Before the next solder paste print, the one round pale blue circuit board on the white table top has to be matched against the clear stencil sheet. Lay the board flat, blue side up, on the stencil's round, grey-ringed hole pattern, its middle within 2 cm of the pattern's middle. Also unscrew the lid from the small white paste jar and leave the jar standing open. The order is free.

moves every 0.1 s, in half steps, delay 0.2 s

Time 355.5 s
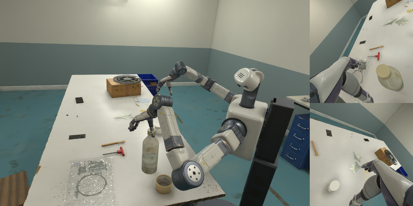C522 R528620596500600500415500553096t515488623i521606624m504606625r487607622l472604602e615606622 L498631471500600500585500447096t515512623i521394624m504394625r487393622l472396602e544633398

hold
B501499502
B503497506
B507494511
B510491517
B513487523
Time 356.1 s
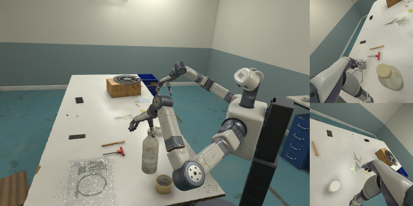C522 R527620596500600500414500552096t515488623i521606624m504606625r487607622l472604602e614606622 L498631471500600500585500448096t515512623i521394624m504394625r487393622l472396602e545633398

B517484529
B520480534
B522476538
B525473543
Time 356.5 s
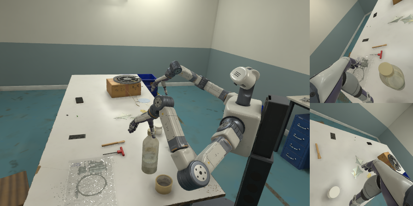C522 R517620595500600500411500545096t515488623i521606624m504606625r487607622l472604602e603606627 L498631468500600501589501455096t515512623i521394624m504394625r487393622l472396602e550633398

B528468548
B529463552
B530459555
B531454559
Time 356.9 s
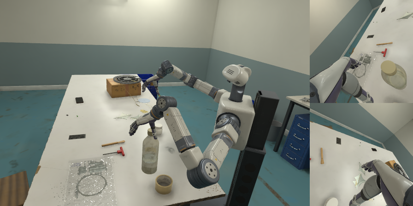C522 R501620593500600500405500532096t515488623i521606624m504606625r487607622l472604602e583606636 L500631464500600501595501468096t515512623i521394624m504394625r487393622l472396602e560633402

B530449562
B530445565
B529442567
B527437570
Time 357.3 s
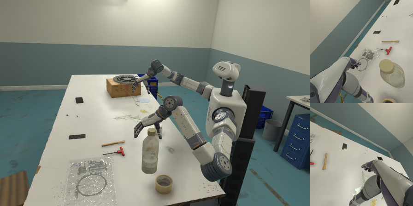C522 R484620590500600500401500514096t515488623i521606624m504606625r487607622l472604602e556606647 L506631464500600501599500486096t515512623i521394624m504394625r487393622l472396602e576633413

B524433571
B521431571
B517429573
B513429572
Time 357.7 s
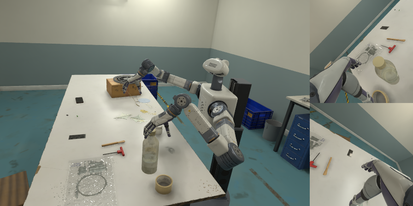C522 R469620586500600500400500493096t515488623i521606624m504606625r487607622l472604602e528606657 L518631467500600500600500507096t515512623i521394624m504394625r487393622l472396602e596633432

B509429571
B505429571
B501432568
B497434567
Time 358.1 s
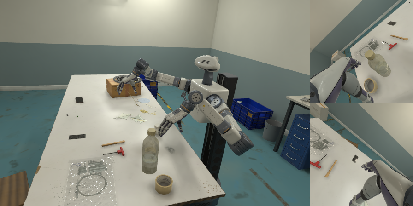C522 R462620583500600500404500471096t515488623i521606624m504606625r487607622l472604602e503606664 L536631477499600500596500529096t515512623i521394624m504394625r487393622l472396602e619633460

B495437565
B492442562
B489446559
B488451555
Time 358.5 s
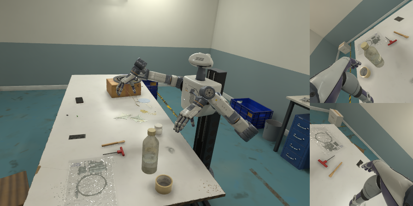C522 R462620580500600500412500452096t515488623i521606624m504606625r487607622l472604602e484606667 L556631492499600500588501548096t515512623i521394624m504394625r487393622l472396602e640633491

B487456551
B487461547
B487465543
B487470538
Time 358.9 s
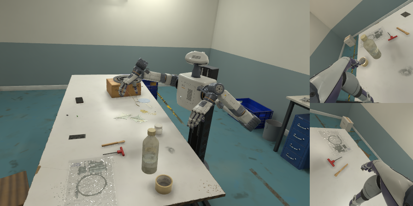C522 R467620577500600500421500438096t515488623i521606624m504606625r487607622l472604602e474606667 L574631506499600500579501562096t515512623i521394624m504394625r487393622l472396602e658633521

B488475533
B490480527
B492484522
B494488517
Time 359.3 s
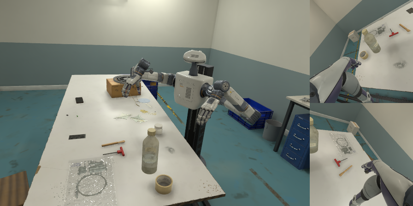C522 R473620576500600500429500430096t515488623i521606624m504606625r487607622l472604602e469606666 L587631517499600500571501570096t515512623i521394624m504394625r487393622l472396602e669633542

B496493511
B498497505
hold
hold
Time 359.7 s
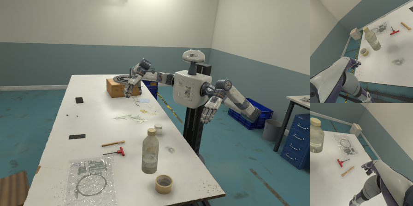C522 R476620575500600500432500427096t515488623i521606624m504606625r487607622l472604602e468606664 L593631521500600500568500573096t515512623i521394624m504394625r487393622l472396602e674633552

hold
hold
hold
hold
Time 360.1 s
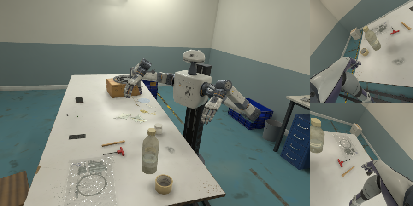C522 R476620575500600500432500427096t515488623i521606624m504606625r487607622l472604602e468606664 L593631521500600500568500573096t515512623i521394624m504394625r487393622l472396602e674633552

hold
E496499
E476493
E446484
E419476
E409474
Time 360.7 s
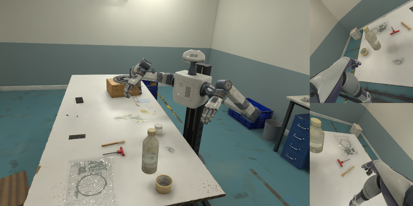C522 R476620575500600500432500427096t515488623i521606624m504606625r487607622l472604602e468606664 L593631521500600500568500573096t515512623i521394624m504394625r487393622l472396602e674633552

E422477
E450486
hold
hold
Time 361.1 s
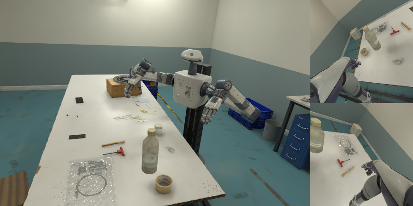C522 R476620575500600500432500427096t515488623i521606624m504606625r487607622l472604602e468606664 L593631521500600500568500573096t515512623i521394624m504394625r487393622l472396602e674633552

hold
hold
hold
hold
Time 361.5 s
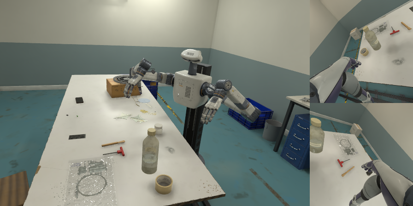C522 R476620575500600500432500427096t515488623i521606624m504606625r487607622l472604602e468606664 L593631521500600500568500573096t515512623i521394624m504394625r487393622l472396602e674633552

hold
Rr500498500
Ri501500500m501500500r500475500l501490505
Ri502500500m502500500r501445484l504460505
Ri502500500r502441459l507438483
Rr502463446l506449456
Rr501488463l503476456
Rr501499485l500498474
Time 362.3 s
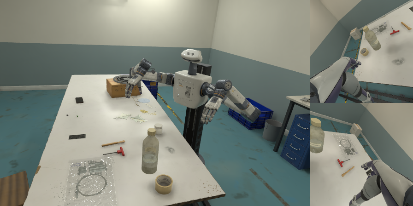C522 R476620575500600500432500427096t515488623i523605624m506606625r488552605l476562606e468606664 L593631521500600500568500573096t515512623i521394624m504394625r487393622l472396602e674633552

Rr501500496l500500494
Rl501500498
R501500499499500499500r500500499l501500498
R509500495496502496500l501500498
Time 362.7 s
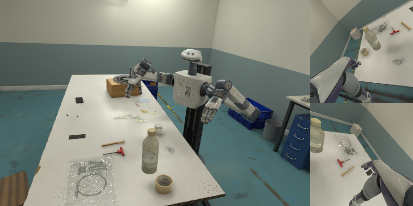C522 R476620575500600500432500427096t515488623i523606624m506606625r490540567l478538562e468606664 L593631521500600500568500573096t515512623i521394624m504394625r487393622l472396602e674633552

R516500490492502491500l500501499e500498500
R523500484490504487500e500492506
R529500481488506481500e501490501
R539498477482508476500e500494503
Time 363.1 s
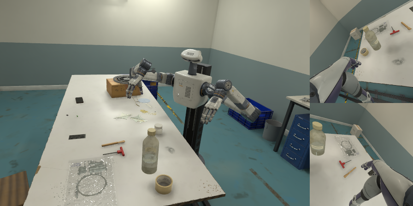C522 R478620573504600496431500427096t515488623i523606624m506606625r490540566l479539560e468607664 L593631521500600500568500573096t515512623i521394624m504394625r487393622l472396602e674633552

R547498474479508470500e498494507
R554496473480510464500e500490506
R560492473478514457500e500490506
R566488473480518450500e500488508
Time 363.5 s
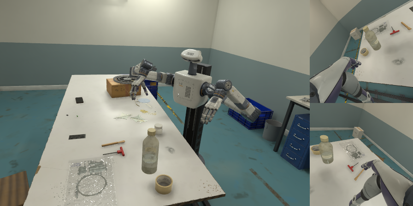C522 R488619568523596483428505431096t515488623i523606624m506606625r490540566l479539560e468605665 L593631521500600500568500573096t515512623i521394624m504394625r487393622l472396602e674633552

R571484473481520443500e501486507
R574482476483520439500e501486507
R575476478486524430500e500486508
R573470480489526422500e500484511
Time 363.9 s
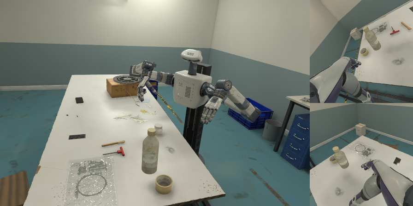C522 R504616561553578466424525439096t515488623i523606624m506606625r490540566l479539560e468602666 L593631521500600500568500573096t515512623i521394624m504394625r487393622l472396602e674633552

R570466483493528418500e501484510
R564464486499530412500e501484510
R557460487505532407500e501484510
R547458488511534404500e501484510
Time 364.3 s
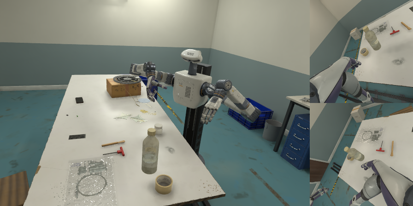C522 R520608557577537449438561451096t515488623i523606624m506606625r490540566l479539560e468599668 L593631521500600500568500573096t515512623i521394624m504394625r487393622l472396602e674633552

R537460490515534403500e503484509
R527460491518534400500e503482511
R514464492522534399500e503484511
R502468490526532397500e501488510
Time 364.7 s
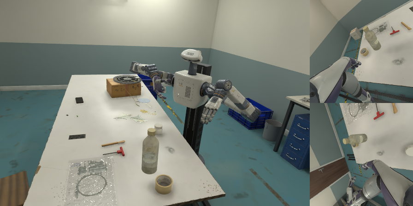C522 R529598554571489430485594469096t515488623i523606624m506606625r490540566l479539560e469595670 L593631521500600500568500573096t515512623i521394624m504394625r487393622l472396602e674633552

R493474490528532399500e501488510
R486478491528530399500e503484511
R479484492528528399500e503486511
R473490492526528403500e501488510
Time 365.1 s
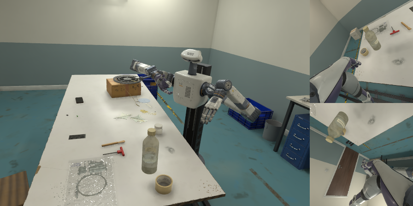C522 R528590551532465412549585484096t515488623i523606624m506606625r490540566l479539560e469591672 L593631521500600500568500573096t515512623i521394624m504394625r487393622l472396602e674633552

R469494494525526407500
R468498495523524411500
R463504496522524416500
R465506498517524423500e504488510
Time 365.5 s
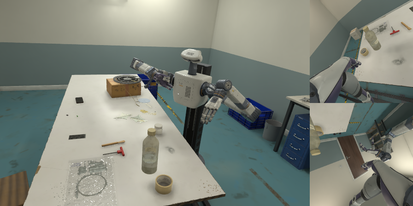C522 R520588549490476403591536482096t515488623i523606624m506606625r490540566l479539560e470588674 L593631521500600500568500573096t515512623i521394624m504394625r487393622l472396602e674633552

R465506501513522427500e504486510
R467506501511520434500e503488509
R469508502510518441500e501492507
R472510502507516449500e503492506
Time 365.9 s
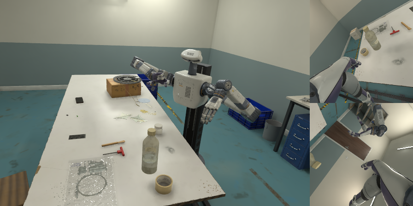C522 R512590549468501405594486468096t515488623i523606624m506606625r490540566l479539560e470586676 L593631521500600500568500573096t515512623i521394624m504394625r487393622l472396602e674633552

R474508502504514458500e503492506
R480506502504512466500e503494503
R486506503503508475500e503496503
R490504501500506483500e501496501
